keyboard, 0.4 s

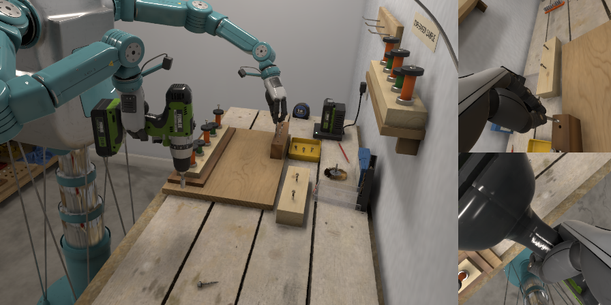R -190 392 922, 9 67 73, -9 74 -67, 0, tips 20 57 110, 21 45 88, 5 37 79. L 173 488 1262, 10 99 0, -38 4 93, 0, tips 15 -39 124, 21 -50 125, 4 -49 125. Base. Camera 648, 1 44 90, 100 -3 0

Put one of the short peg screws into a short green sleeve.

L> a80 r13 s22 e12
